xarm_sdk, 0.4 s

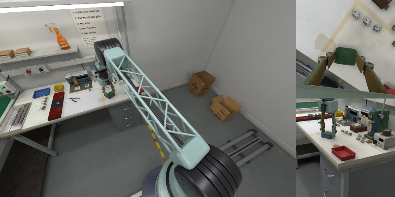R 1016 240 31, 0 0 -100, 49 -87 0, 81. Camera 53 179 896, 62 -26 -74, -39 -92 0
arm.set_servo_cartesian([1016.0, 239.9, 31.0, -179.8, 0.0, 29.1])
arm.set_gripper_position(389)

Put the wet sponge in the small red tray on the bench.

arm.set_servo_cartesian([1015.7, 238.9, 64.9, -179.9, 0.1, 28.1])
arm.set_gripper_position(381)
